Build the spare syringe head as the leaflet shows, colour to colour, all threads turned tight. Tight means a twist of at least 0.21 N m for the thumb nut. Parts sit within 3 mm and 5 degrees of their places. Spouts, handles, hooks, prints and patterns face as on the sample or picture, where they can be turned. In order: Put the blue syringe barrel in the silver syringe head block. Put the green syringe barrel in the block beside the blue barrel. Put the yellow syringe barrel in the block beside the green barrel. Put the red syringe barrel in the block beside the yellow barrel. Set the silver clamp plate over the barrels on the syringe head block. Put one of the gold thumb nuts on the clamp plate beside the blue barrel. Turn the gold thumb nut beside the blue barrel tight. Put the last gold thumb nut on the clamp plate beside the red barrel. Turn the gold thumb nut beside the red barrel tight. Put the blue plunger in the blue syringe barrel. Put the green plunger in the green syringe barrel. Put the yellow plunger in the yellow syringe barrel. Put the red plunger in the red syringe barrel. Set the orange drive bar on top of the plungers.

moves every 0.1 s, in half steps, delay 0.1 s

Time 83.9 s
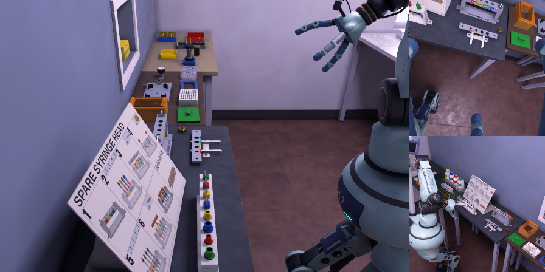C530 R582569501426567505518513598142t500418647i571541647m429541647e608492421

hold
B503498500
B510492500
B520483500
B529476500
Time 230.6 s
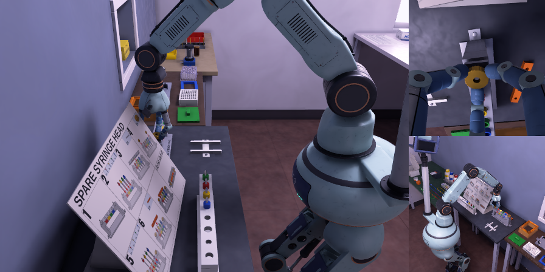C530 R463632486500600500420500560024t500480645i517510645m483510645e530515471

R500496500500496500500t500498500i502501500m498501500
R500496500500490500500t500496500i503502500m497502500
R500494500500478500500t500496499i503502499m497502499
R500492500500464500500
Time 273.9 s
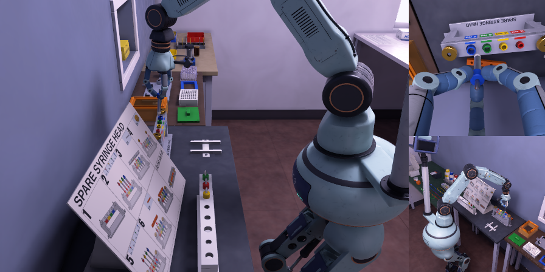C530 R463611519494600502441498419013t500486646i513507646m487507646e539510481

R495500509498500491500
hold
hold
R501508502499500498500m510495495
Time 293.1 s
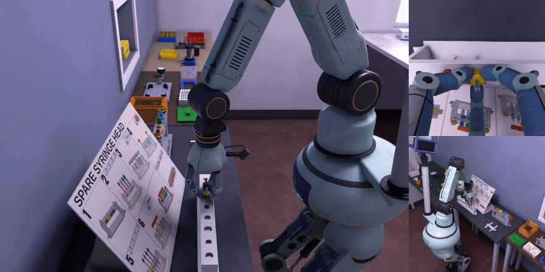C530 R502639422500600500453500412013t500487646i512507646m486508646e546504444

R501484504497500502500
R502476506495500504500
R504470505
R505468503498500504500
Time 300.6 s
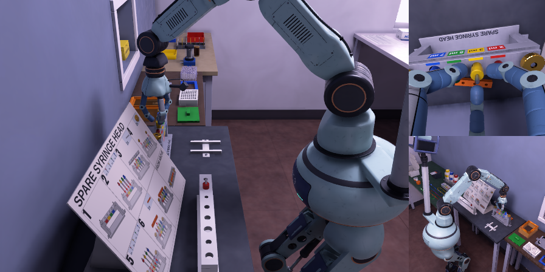C530 R463626505501600500441500420027t500478647i518511646m482511647e530517479

R517464473504498517500
R528480452508498527500
R540496432508498532500
R549504417506496533500
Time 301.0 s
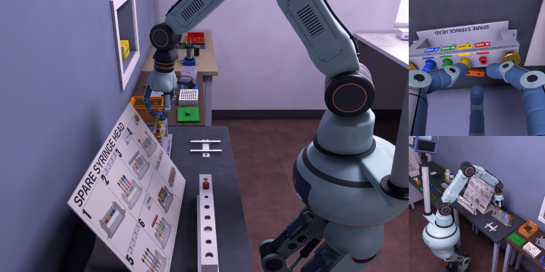C530 R466620497485599504442495418028t500478647i518511646m482511647e540507474

R553510412504496530500
R551512413500496523500
R549510414497494512500
R548510413494492502500
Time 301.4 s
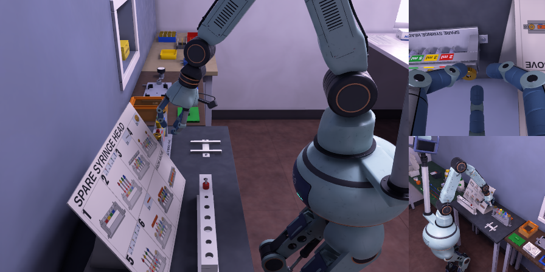C530 R477622478465593505447485417028t500478647i518511646m482511647e554498465

R548510410493492495500
R547510411493494488500
R547510409494494479500
R546510407496494473500
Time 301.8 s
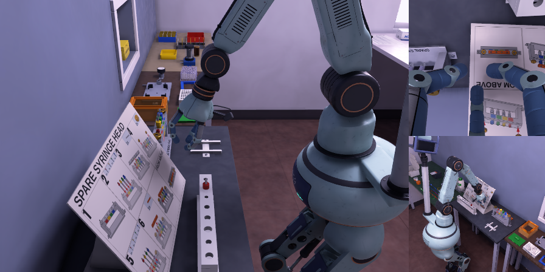C530 R488624459469595500451484415028t500478647i518511646m482511647e560495460

R543510409496496470500
R541512416499496470500
R538516423502496470500
R528526442503496478500
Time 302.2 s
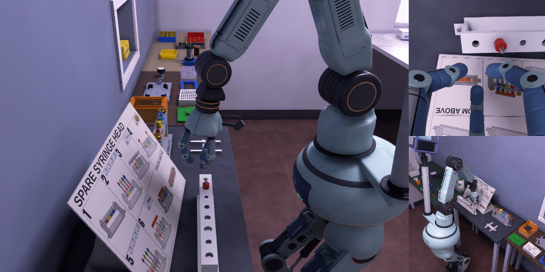C530 R498627439490599499451494413028t500478647i519511646m482511647e558496455

R519536459502496483500
R509542483
R502542496
R500534500
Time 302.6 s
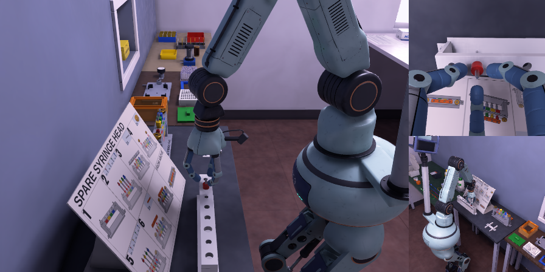C530 R502635432500600500452500412028t500478647i519511646m482511647e551501450

R500522500
R500510500
hold
hold
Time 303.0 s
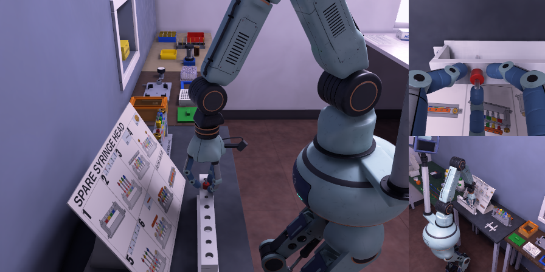C530 R502639432500600500452500412028t500478647i519511646m482511647e547503448

Rt500505500i497498500m504497500
hold
Rt500505500i497498500m504497500
Rt500505500i497498500m505498500
Rt500505500i497498500m505498500
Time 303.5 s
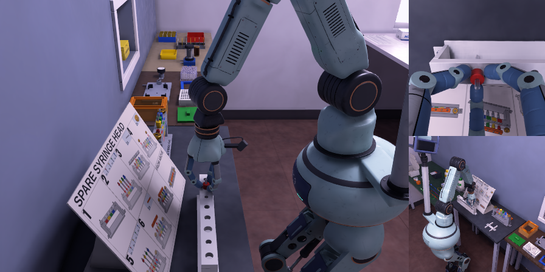C530 R502639432500600500452500412019t500483647i516509646m485508647e547503448

Rt500505500i497498500m505497500
Rt500501499i499499499m502498498
Rt500504497i494497497m506496496
R500502500t500508496i490494495m510494494
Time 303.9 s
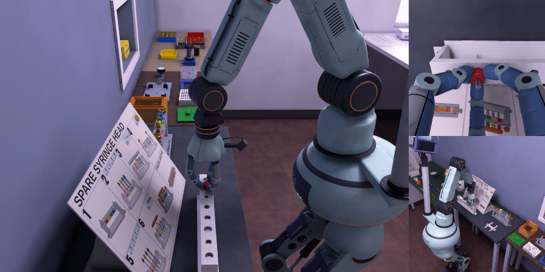C530 R502639432500600500452500412015t500485647i515509647m487508647e547503449

Rt500509496i489494495m511493494
Ri490494495
Rt500506497i492495496m509495495
Rt500505498i494496497m508496496
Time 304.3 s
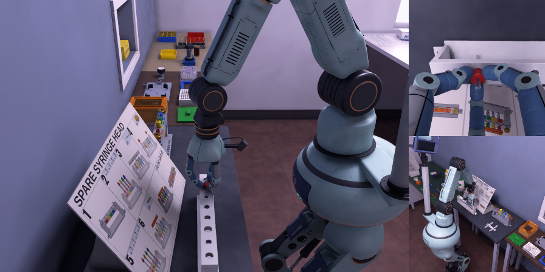C530 R502639432500600500452500412013t500487646i514508646m488507646e547503448

hold
hold
R501492502498500501500
R502484503497500502500
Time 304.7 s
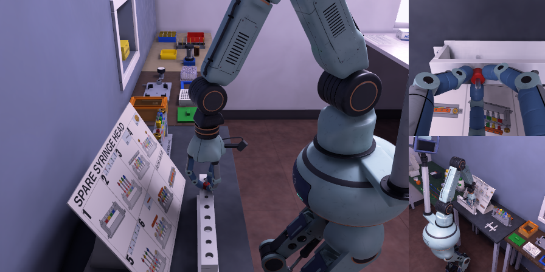C530 R502639432500600500452500412014t500486647i514508646m488507646e547503448

R504476505495500504500
R504470505495500504500
R505468503497500502500
R505470503497500502500
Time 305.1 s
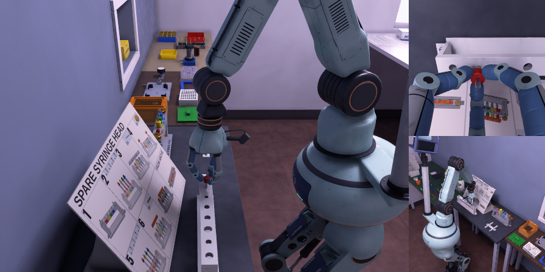C530 R502633433497600496453495412014t500486647i514508646m488507646e552500451

R504474505t500506497i493497496m507495496
R504474505
R501470502500500500500
R500464500
